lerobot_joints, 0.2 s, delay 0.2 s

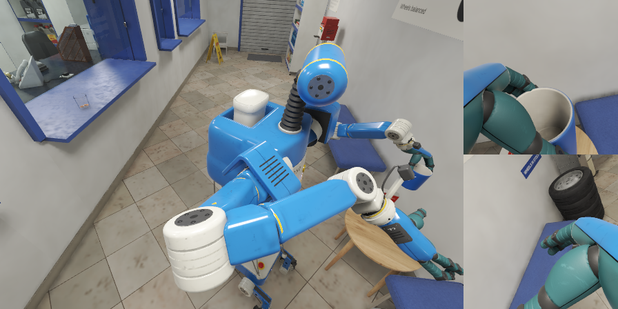R joints -30 116 61 144 -114 58 -12, 469 -166 1256, 63 69 -35, 64 -72 -28, 96, tips 15 -12 123, 21 106 124, 4 106 125. L joints 8 58 13 127 41 -87 77, 534 378 1052, 37 -32 -87, -71 -70 -4, 72, tips 15 0 125, 21 -86 126, 4 -88 126. Torso joints 617. Base. Camera 229 -606 1665, -42 63 -66, 81 59 4
{"right_j1.pos": -29.8, "right_j2.pos": 116.0, "right_j3.pos": 61.2, "right_j4.pos": 144.0, "right_j5.pos": -113.6, "right_j6.pos": 58.0, "right_j7.pos": -11.6, "right_grip.pos": 100, "right_thumb_x.pos": 15.0, "right_thumb_y.pos": -12.0, "right_thumb_z.pos": 123.1, "right_index_x.pos": 21.2, "right_index_y.pos": 105.6, "right_index_z.pos": 124.3, "right_middle_x.pos": 4.0, "right_middle_y.pos": 106.3, "right_middle_z.pos": 125.3, "left_j1.pos": 8.0, "left_j2.pos": 57.6, "left_j3.pos": 12.5, "left_j4.pos": 126.8, "left_j5.pos": 41.3, "left_j6.pos": -87.2, "left_j7.pos": 77.5, "left_grip.pos": 75, "left_thumb_x.pos": 14.8, "left_thumb_y.pos": 0.0, "left_thumb_z.pos": 125.5, "left_index_x.pos": 21.3, "left_index_y.pos": -86.2, "left_index_z.pos": 125.6, "left_middle_x.pos": 3.9, "left_middle_y.pos": -87.8, "left_middle_z.pos": 126.4, "t1.pos": 617.2, "forward.pos": 0.0, "left.pos": 0.0, "turn_left.pos": 0.0}

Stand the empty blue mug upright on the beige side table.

{"right_j1.pos": -28.7, "right_j2.pos": 116.0, "right_j3.pos": 59.8, "right_j4.pos": 144.3, "right_j5.pos": -114.0, "right_j6.pos": 57.7, "right_j7.pos": -11.2, "right_grip.pos": 100, "right_thumb_x.pos": 15.0, "right_thumb_y.pos": -12.0, "right_thumb_z.pos": 123.1, "right_index_x.pos": 21.2, "right_index_y.pos": 105.6, "right_index_z.pos": 124.3, "right_middle_x.pos": 4.0, "right_middle_y.pos": 106.3, "right_middle_z.pos": 125.3, "left_j1.pos": 7.9, "left_j2.pos": 57.7, "left_j3.pos": 12.5, "left_j4.pos": 127.0, "left_j5.pos": 41.3, "left_j6.pos": -87.2, "left_j7.pos": 77.6, "left_grip.pos": 59, "left_thumb_x.pos": 16.6, "left_thumb_y.pos": -31.0, "left_thumb_z.pos": 126.3, "left_index_x.pos": 20.2, "left_index_y.pos": -55.8, "left_index_z.pos": 120.4, "left_middle_x.pos": 5.5, "left_middle_y.pos": -71.7, "left_middle_z.pos": 123.9, "t1.pos": 572.9, "forward.pos": 0.3, "left.pos": 0.0, "turn_left.pos": 0.0}
